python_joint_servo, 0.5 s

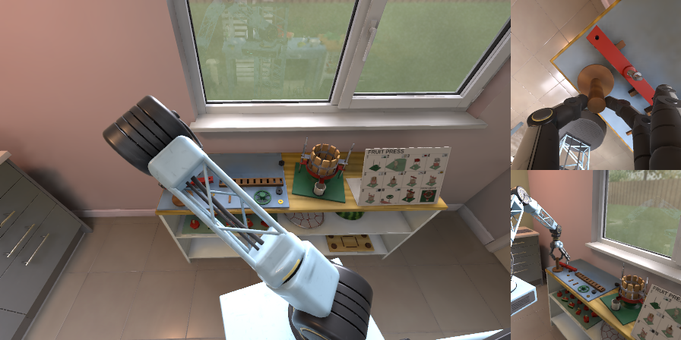R joints -44 53 -26 82 27 51 65, 750 364 140, 0 0 -100, 57 -82 0, 25, tips 0 -24 175, 30 109 170, 0 24 177, -30 110 169. Torso joints 506. Camera 17 181 918, 66 -19 -72, -28 -96 0
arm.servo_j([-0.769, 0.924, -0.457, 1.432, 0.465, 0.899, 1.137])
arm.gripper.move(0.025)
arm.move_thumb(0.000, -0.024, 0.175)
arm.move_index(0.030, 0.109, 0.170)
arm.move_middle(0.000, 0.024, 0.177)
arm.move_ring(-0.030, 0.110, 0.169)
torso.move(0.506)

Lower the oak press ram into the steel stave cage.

arm.servo_j([-0.762, 0.843, -0.473, 1.485, 0.438, 0.926, 1.118])
arm.gripper.move(0.010)
arm.move_thumb(0.000, -0.002, 0.167)
arm.move_index(0.030, 0.109, 0.169)
arm.move_middle(0.000, -0.010, 0.161)
arm.move_ring(-0.030, 0.103, 0.172)
